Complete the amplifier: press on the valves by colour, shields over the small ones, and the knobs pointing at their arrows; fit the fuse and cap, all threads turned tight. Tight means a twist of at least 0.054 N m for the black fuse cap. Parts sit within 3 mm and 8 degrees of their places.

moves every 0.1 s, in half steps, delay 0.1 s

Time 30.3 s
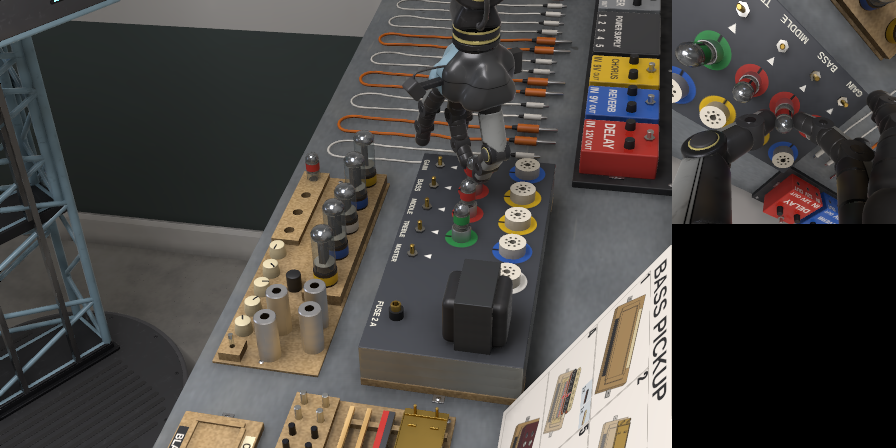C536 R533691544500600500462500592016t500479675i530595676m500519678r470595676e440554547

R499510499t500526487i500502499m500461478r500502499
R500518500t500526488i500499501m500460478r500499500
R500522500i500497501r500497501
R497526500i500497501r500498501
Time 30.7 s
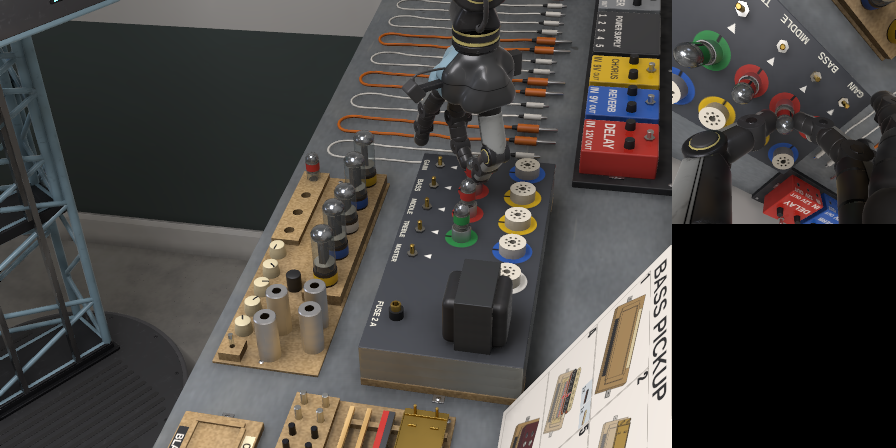C536 R533691544500600500462500592013t500481674i530598675m500518677r470597675e440555547

R497528500r500498501
R499524499
R500516500
R500508500
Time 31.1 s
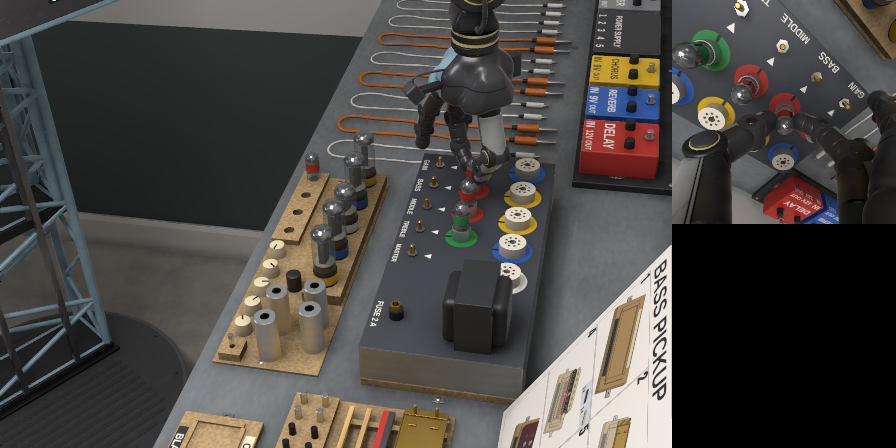C536 R533692544501600500462500592013t500482674i530595676m500518677r470595676e440555547

R500500500
R500494500
R499494499
hold
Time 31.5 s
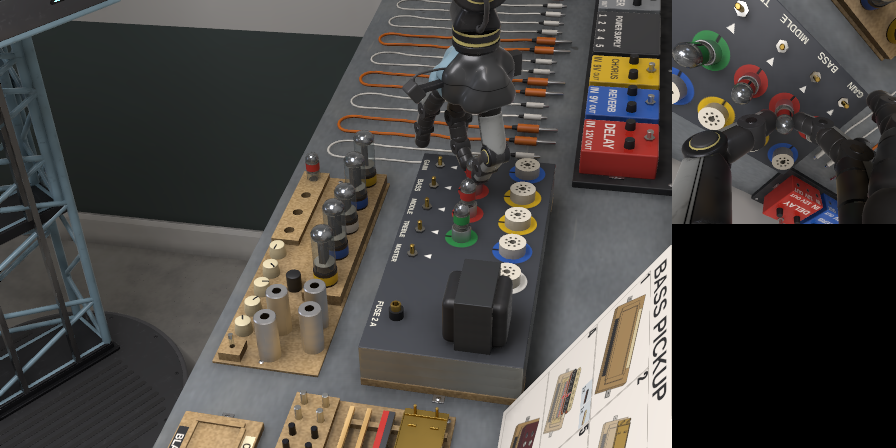C536 R533691544500600500462500592014t500481675i530595676m500518677r470595676e440555547

hold
R500496500t500513495m500478491
R500498500t500500499m500499500
Rt500499500m500501500
R500496500
R500482500t500500499m500500499
R497466500m500498499
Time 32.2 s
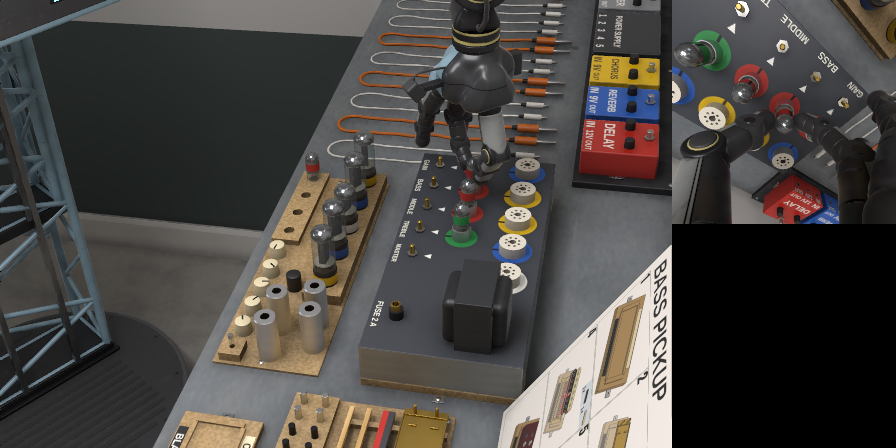C536 R533691544500600500462500592019t500479675i530595676m500521678r470595676e440554547

R489452506500502500500t500497499m500502499
R475452512500506500500t500495501i500511495m500504500r500511494
R450466527500514500500t500494501i500520489r500517491
R423484543501522501500i500520488m500503501r500517490
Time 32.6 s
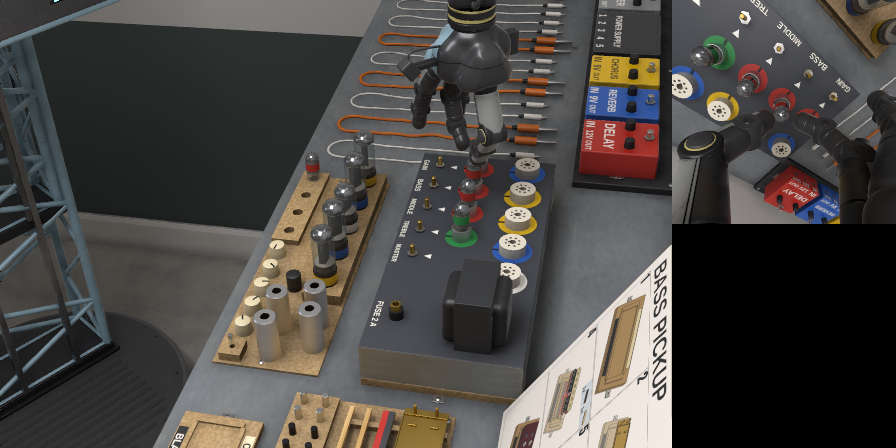C536 R529682545500600499464501593023t500476675i530601673m500523677r470600673e434544549

R405498554501526501500t500497501i500516489m500502501r500515490
R401506555500526500500i500511491r500513490
R398510555500526500500i500507494m500501500r500510492
R398510555501528501500i500505496r500507495
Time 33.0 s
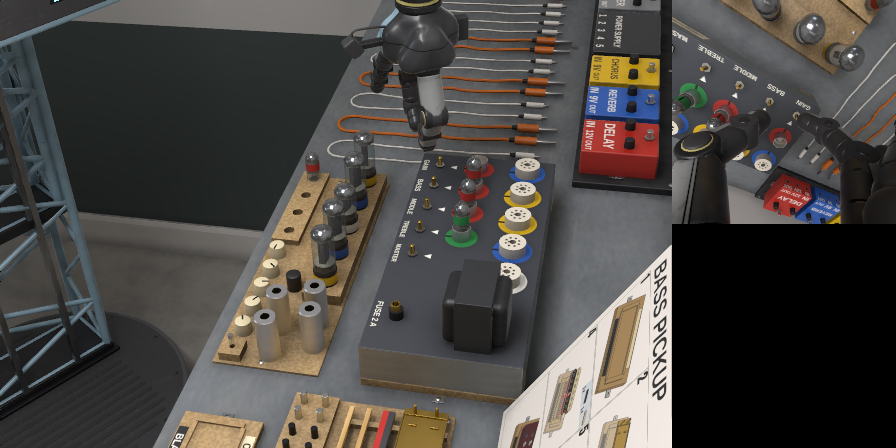C536 R513682554501600500479501598029t500473676i530620661m500525678r470618662e428534554

R400510557500528503500
R400512556500526503500e477454550
R401516555501526501500e480462550
R405524551501526501500
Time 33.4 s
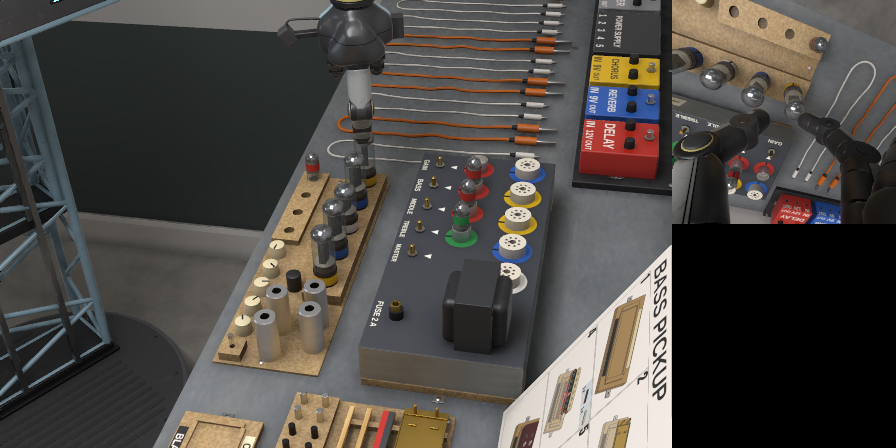C536 R492684566501600499499501600030t500473676i530625657m500525678r470625657e422524564

R423540540501520501500
R448550528500512503500
R473546513500506503500
R492532503
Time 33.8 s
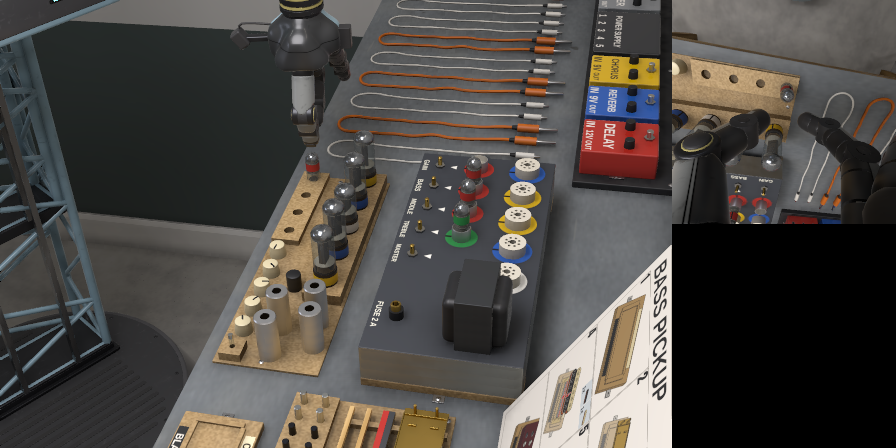C536 R476693575500600500514500599030t500473676i530625657m500525678r470625657e424522572

R499514501
hold
hold
hold
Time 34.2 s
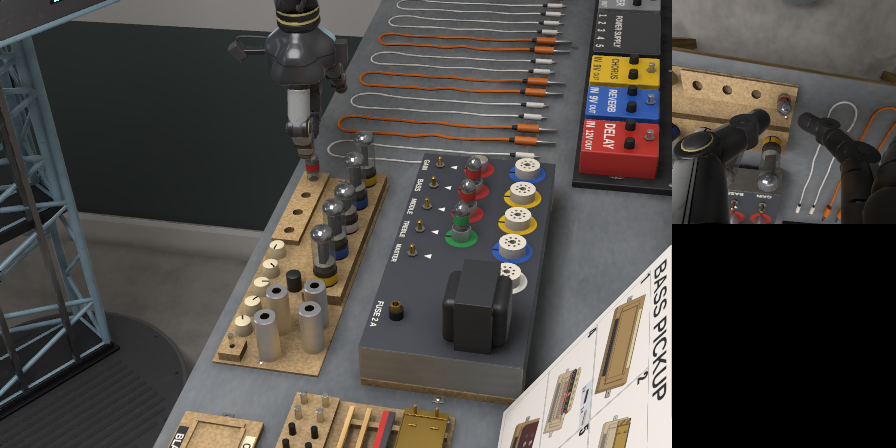C536 R476696575500600500515500599030t500473676i530625657m500525678r470625657e425523572

R500502497500490500500
R501508499500482500500
R500520500500476500500
R500532500500476500500
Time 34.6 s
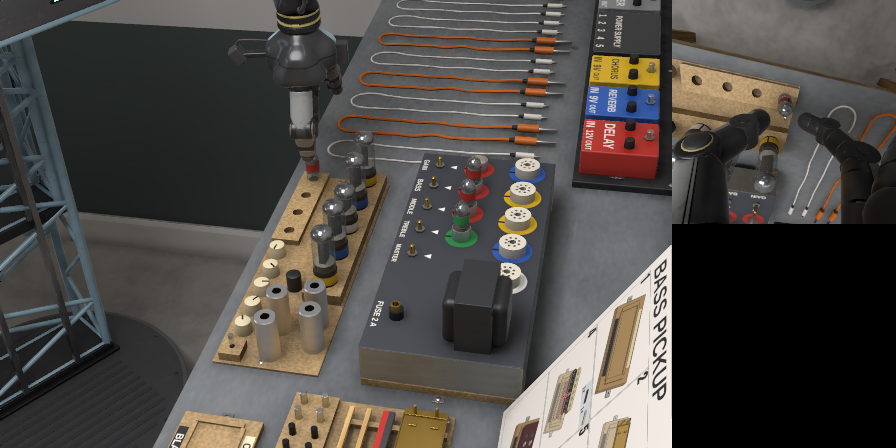C536 R476698575500600500504500600030t500473676i530625657m500525678r470625657e427525570

R500540500500484500500
R500542500t500502500m500498500
R499528501t500505500m500495500
R497514500t500508500m500492500
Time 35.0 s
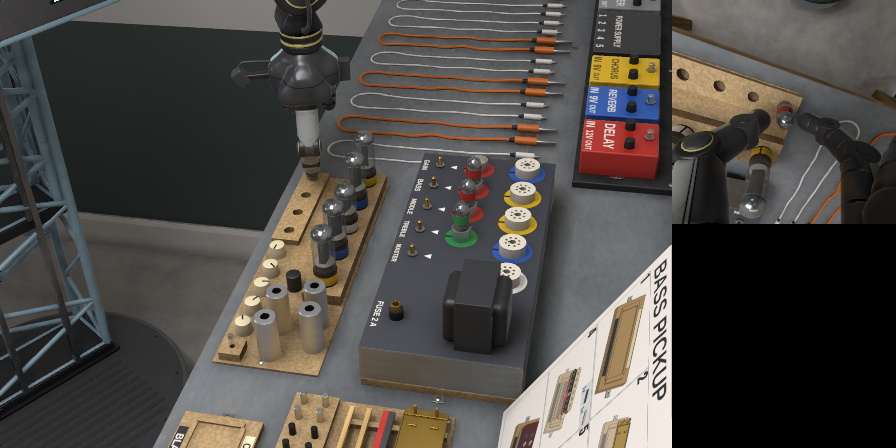C536 R476705575499600500497500600028t500473676i530625657m500525678r470625657e431529570

R499502499t500505500m500495500
Rt500505500m500495500
Rt500501500m500497499
R500496500t500504498i500498502m500493497r500498502
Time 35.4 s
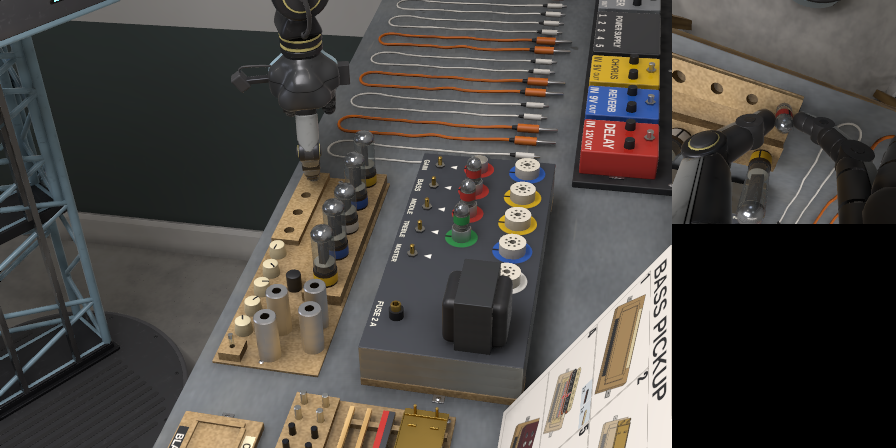C536 R476706575500600500497500600018t500479676i530625657m500520679r470625657e432530570

R500484500t500506497i500494505m500489495r500493506
R500466500t500507497i500491508m500488495r500493506
R501438499i500492507r500492506
R506414497t500507498i500492506r500492506
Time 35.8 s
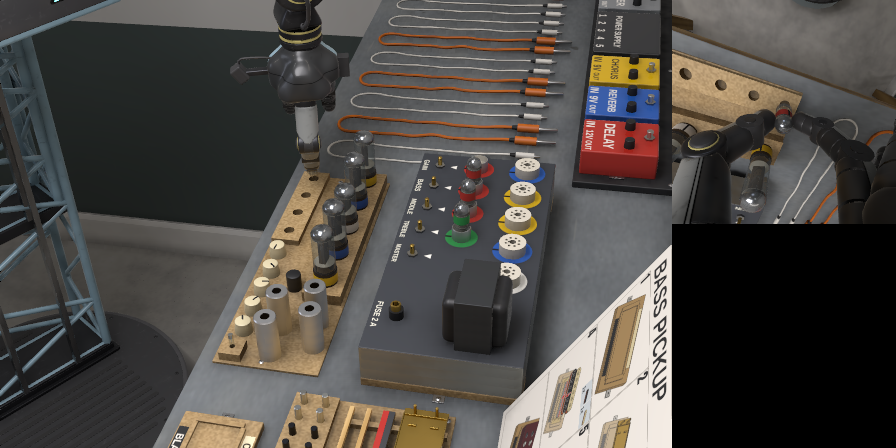C536 R476701575500600499497501600016t500479675i530618663m500518677r470618662e430528570

R517400494501498499500i500492506r500492506
R531400491501494501500r500492505
R556416484501492501500i500498501r500492505
R579438478501490501500r500493504
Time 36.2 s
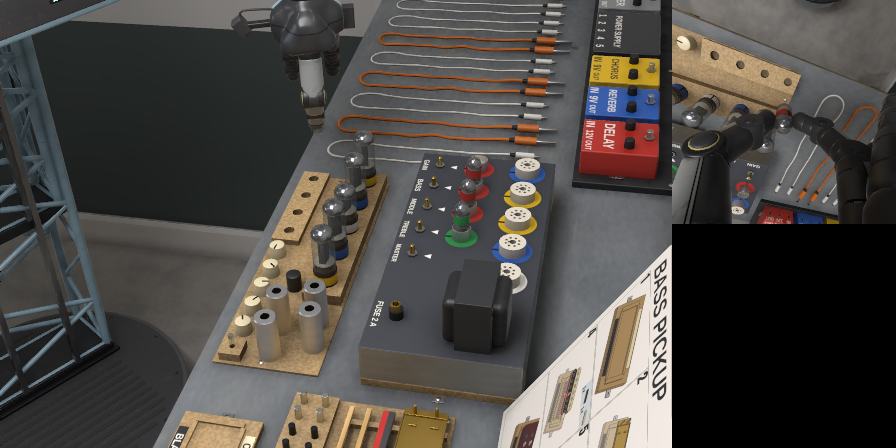C536 R480681574500600500494501600016t500479675i530609670m500518677r470608670e417518568

R595470472500486500500m500489496r500492504
R604494469500484500500i500497502e543544478
R605506467500484500500i500495503r500494503e553554476
R607508469500484500500r500494503e553558476
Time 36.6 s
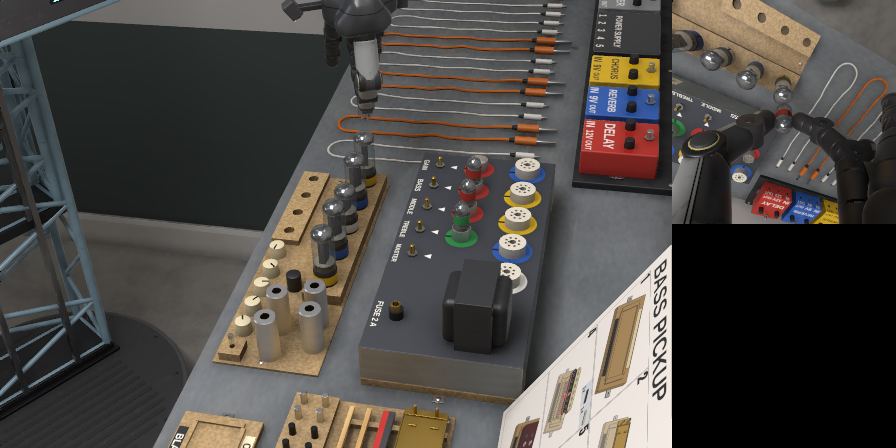C536 R502676567500600500483500599016t500479675i530605672m500518677r470599674e422524562

R605508467500486500500
R605508467499486499500
R604512469500484497500i500498501
R598518472500484497500
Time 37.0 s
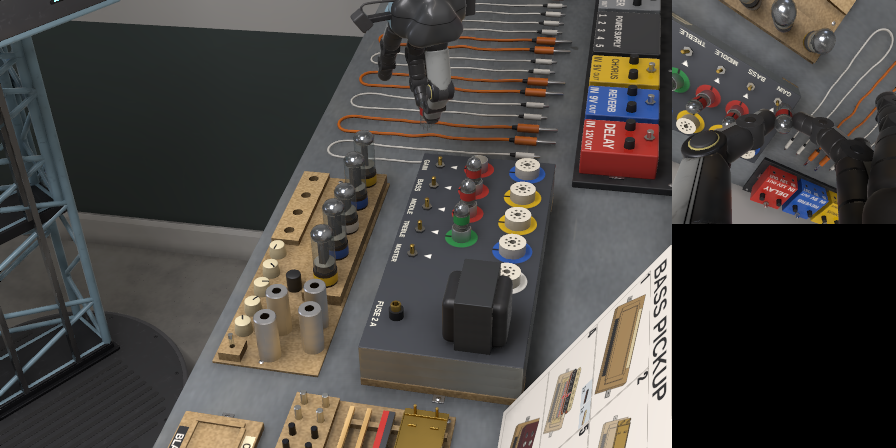C536 R521677561499600500474500597016t500479675i530603673m500518677r470595676e431534558

R579530475500488497500
R556536484499492499500
R527534492i500498501
R508524497
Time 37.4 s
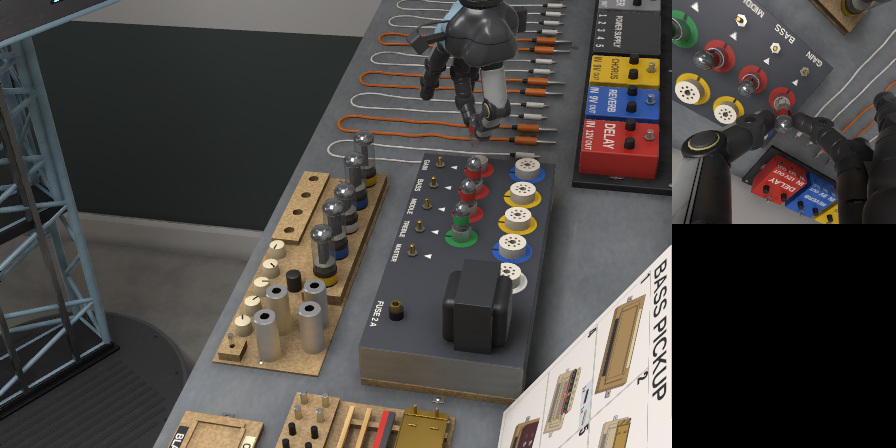C536 R536683557499600500466499594016t500479675i530601674m500518677r470595676e440549555

R499514499
R500504500500500497500
R500500500
hold
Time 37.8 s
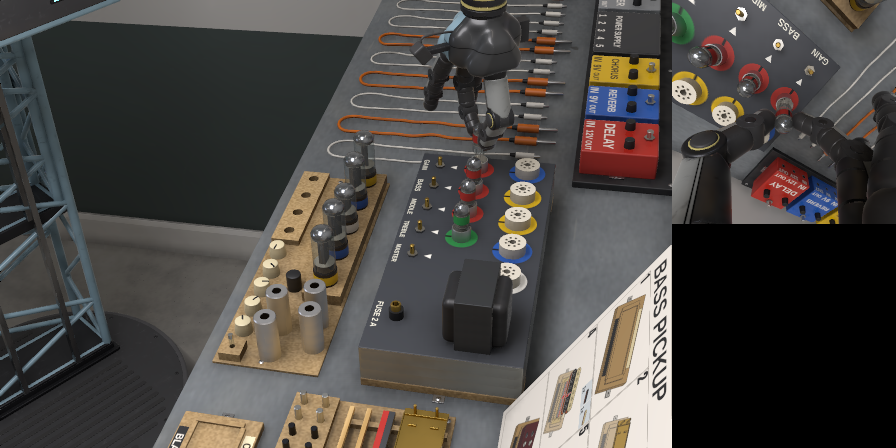C536 R536686557500600500466500594016t500479675i530600674m500518677r470595676e442551555

hold
hold
R499502501500502500500
R497506500500506500500
R497508500
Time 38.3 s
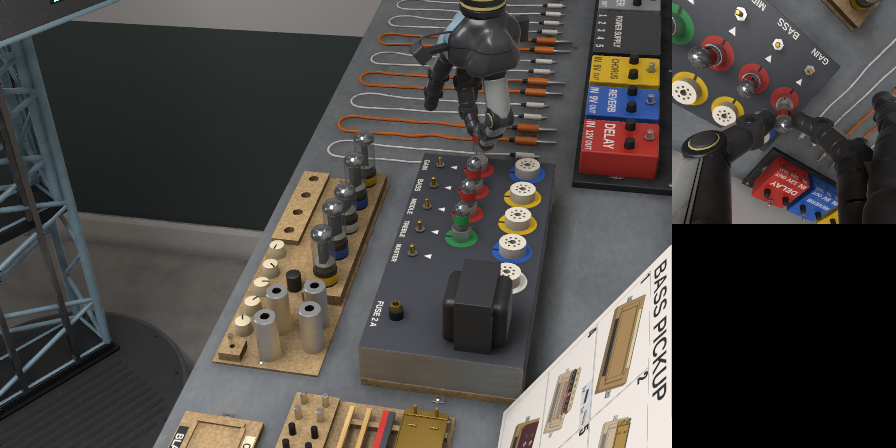C536 R536686557500600500467500594016t500479675i530600675m500518677r470595676e442551555

R499508501
R499508501
R500510500
R500510500
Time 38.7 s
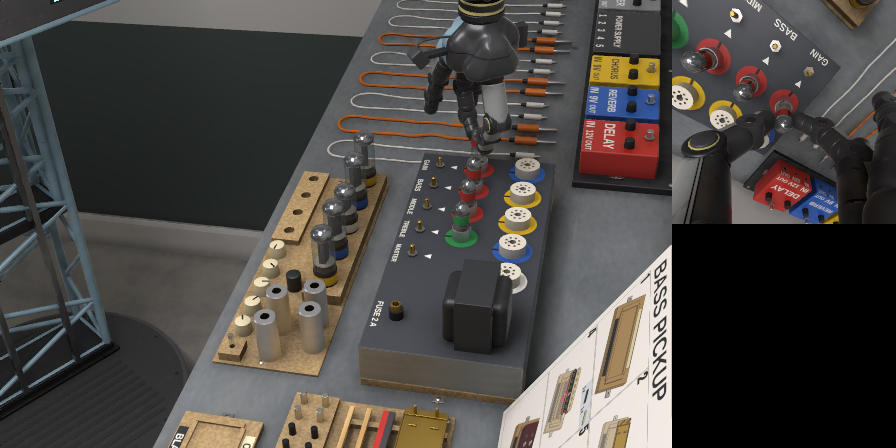C536 R536688557500600500469500595016t500479675i530600675m500518677r470595676e442552555

R500510500
R500508500
R500508500
R500508500
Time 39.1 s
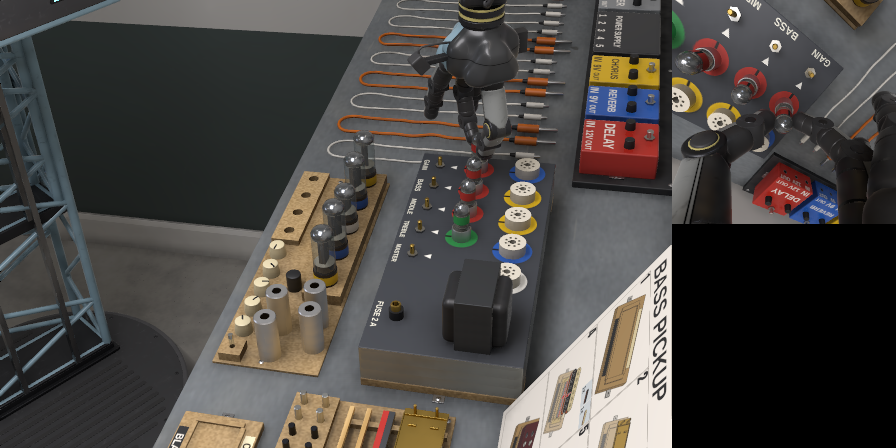C536 R536690557500600500469500595016t500479675i530600675m500518677r470595676e443553555

hold
hold
hold
Rt500514495i500501499m500479492r500504498
R500504500t500523489i500502499m500466483r500505497
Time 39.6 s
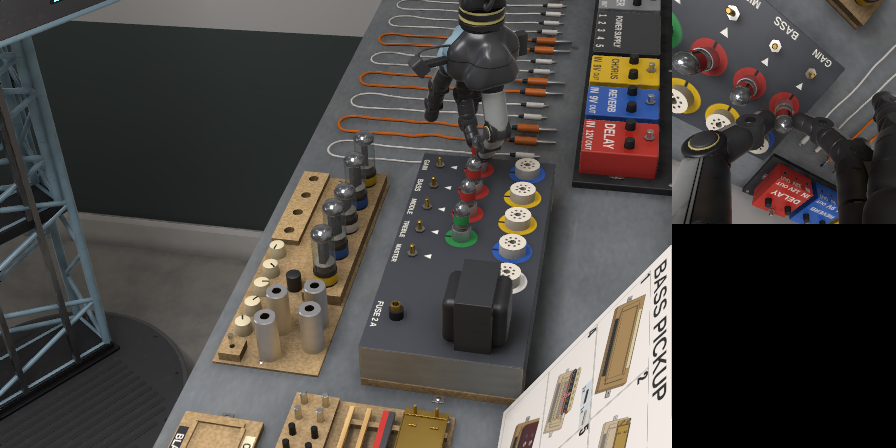C536 R536691557500600500469500595015t500480675i530600674m500518677r470595676e443553555

R500510500t500527487i500500499m500461478r500503499
R497516500i500498501m500460478r500499500
R497520500i500497501r500497501
R497526500i500496502r500497501
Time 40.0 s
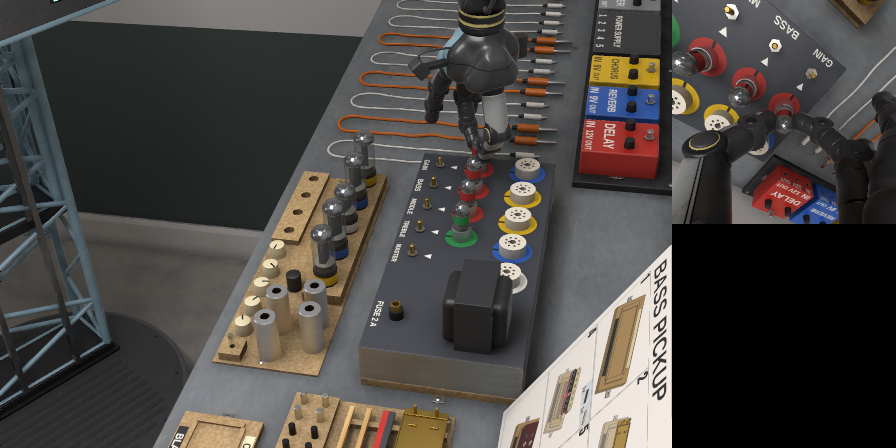C536 R536692557500600500469500595013t500481674i530599675m500518677r470597675e444554555

R499526499
hold
R497516500
R497506500
R497500500
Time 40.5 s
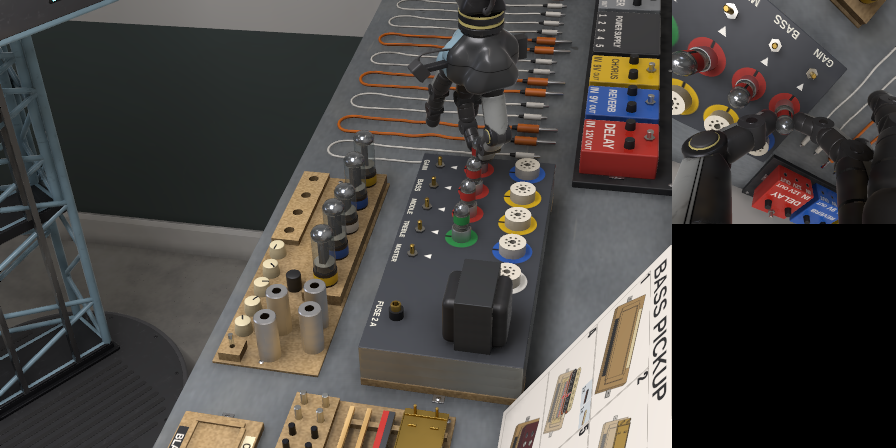C536 R536692557500600500469500595013t500481674i530596676m500518677r470596676e444555555

R497494500
R497494500
R499494499
hold
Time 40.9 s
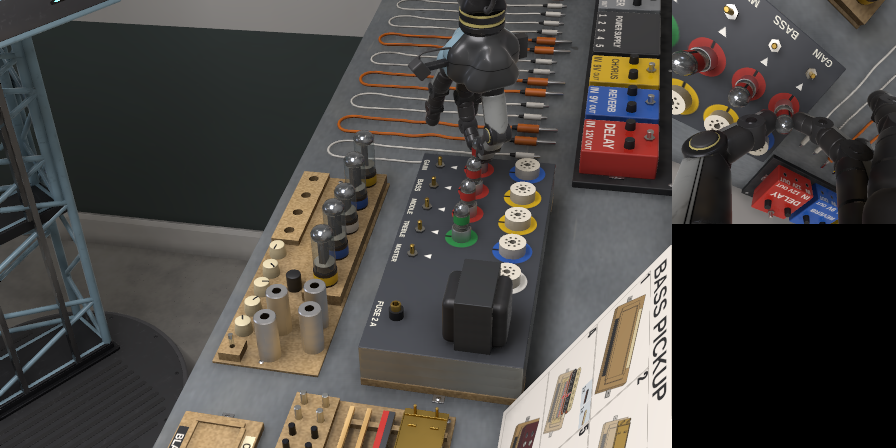C536 R536692557500600500469500595014t500481675i530596676m500518677r470595676e443554555

hold
R499496499t500513495i500499500m500478491
Rt500499500i500501500m500499500
Ri500501500m500501500
R497496500
R497482500t500500499i500499500m500500499
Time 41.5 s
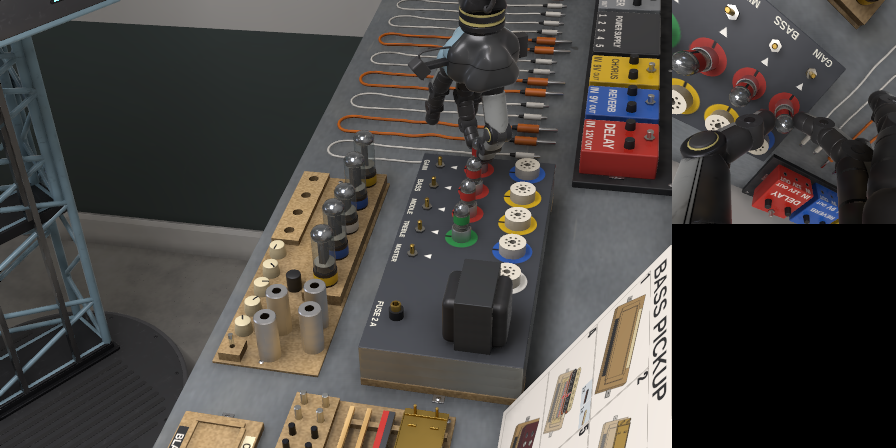C536 R536691557500600500469500595018t500479675i530597676m500520678r470595676e443554555

R497466500500502500500t500501499m500498499
R489450500500510500500t500497500m500502500
R472446498500524500500t500493500i500511494m500507500r500511494
R439456495500550500500t500489501i500517491m500511500r500517491
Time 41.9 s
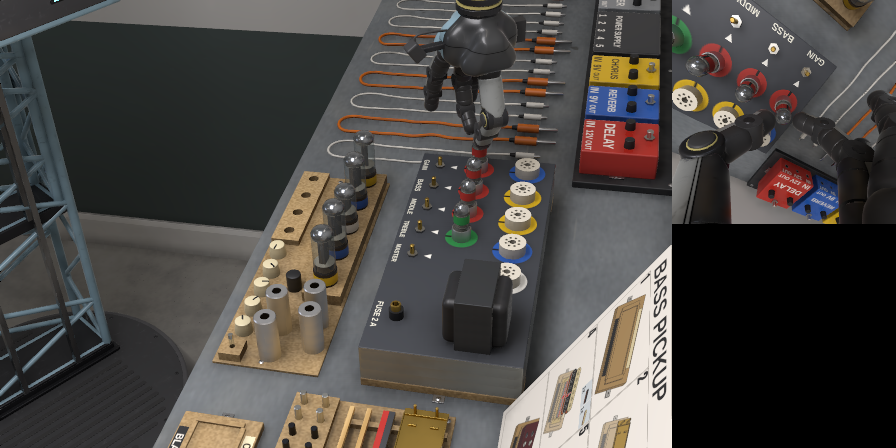C536 R533683557500600500476500597022t500477675i530598675m500522678r470598675e439547556

R408470493500572500500t500491501i500517490m500509500r500517490
R388482490499586501500t500494501i500516489r500515490
R384488492500592503500i500511491r500513490
R384496492501592501500t500498500i500509492r500510492
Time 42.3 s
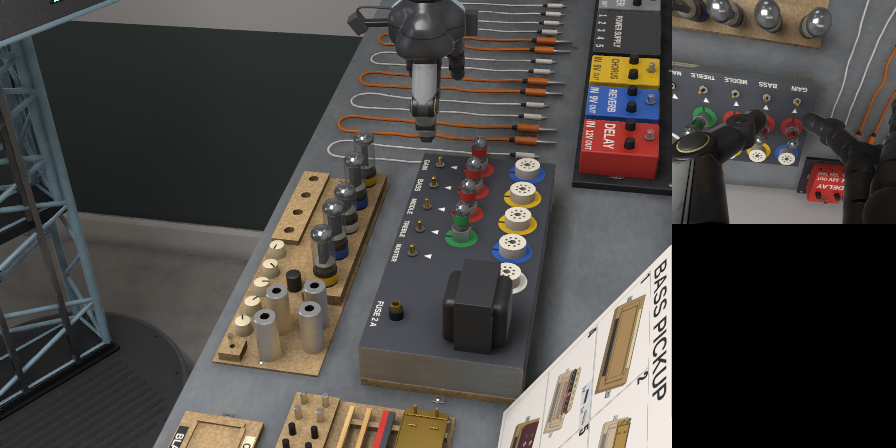C536 R515678555501600499525501597039t500469676i530618663m500530678r470616664e431534560

R387502492501588501500
R405514493500574503500i500503497
R432526496500554503500i500503497e494484527
R466532498500528503500i500503497r500501499
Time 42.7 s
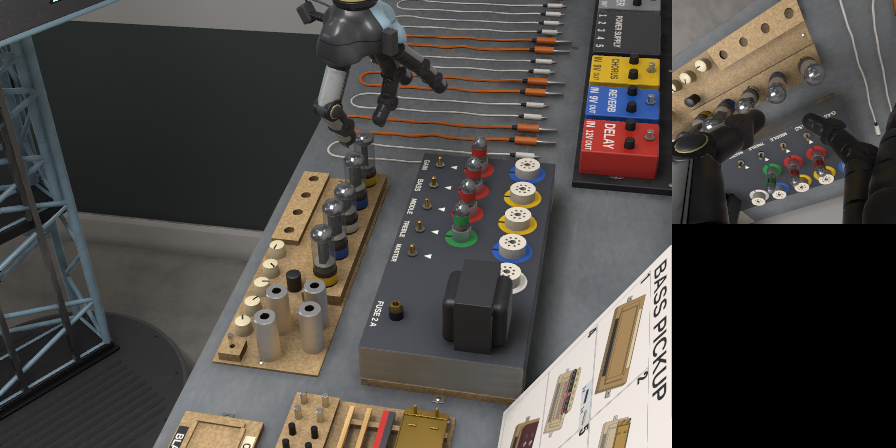C536 R494680554501600500574500567040t500467676i530618663m500531678r470624658e422522567

R487526499i500503497
R497516500i500504496
R500506500i500505496
Ri500506495
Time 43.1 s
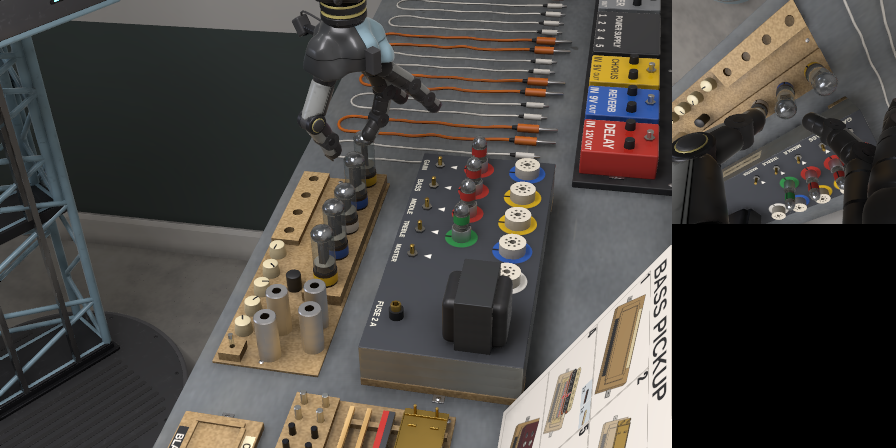C536 R492685554500600500579500561041t500467676i530616665m500531678r470624657e424523568

hold
R500502500i500505496
R500510500i500505496
R500520503i500505496
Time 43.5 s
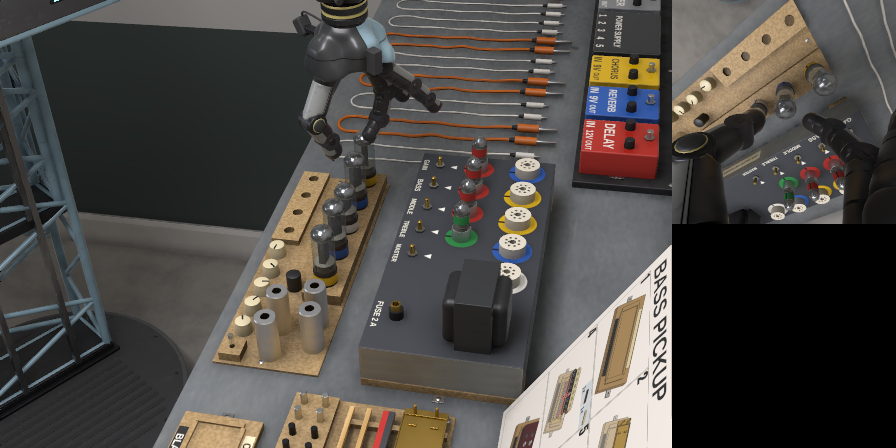C536 R492685554500600500579500561041t500467676i530620662m500531678r470625657e424524568

R500534503i500504496
R500544500
R499542499i500503497
R500532500t500501500i500503497m500499500
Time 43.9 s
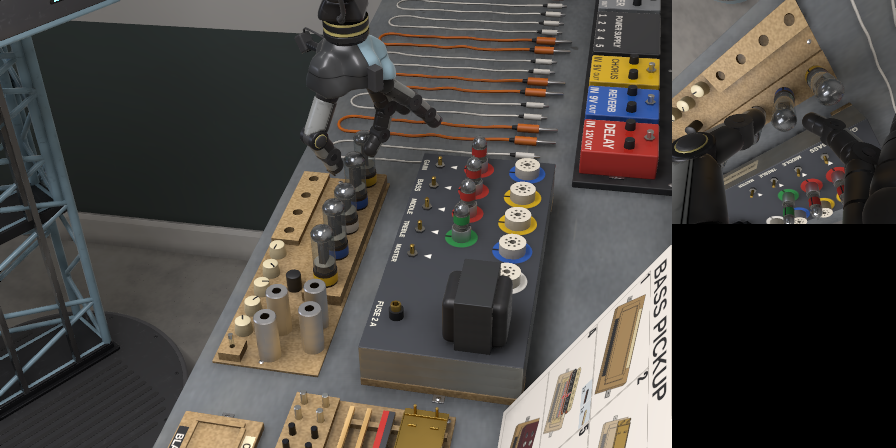C536 R492692554499600500579501561041t500467676i530621660m500531678r470625657e428527567

R500518500t500505500m500496500
R500508500t500508500m500492500
Rt500510500m500490500
Rt500502499i500503497m500496499r500499501
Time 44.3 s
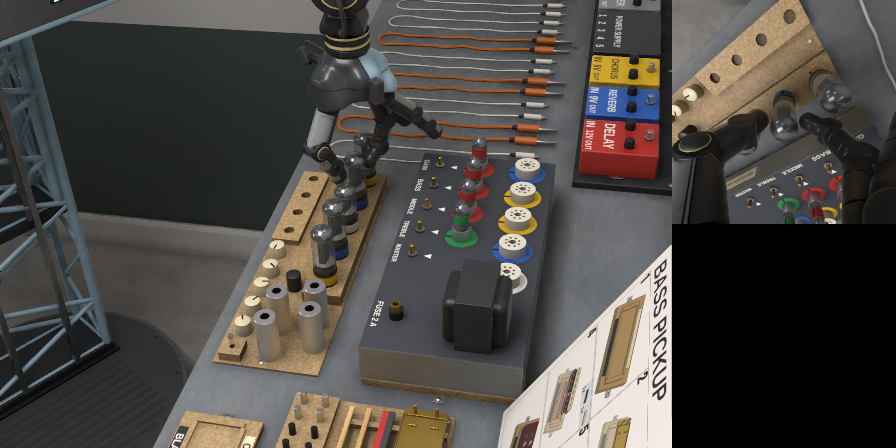C536 R492696554499600500579501561030t500472676i530620661m500526678r470625657e431530567

R500500500t500505499i500500499m500493498r500495505
R500498500t500506498i500496503m500489496r500493506
R500482500i500494505m500490497r500493506
R500462500t500507498i500495504m500489497r500492506
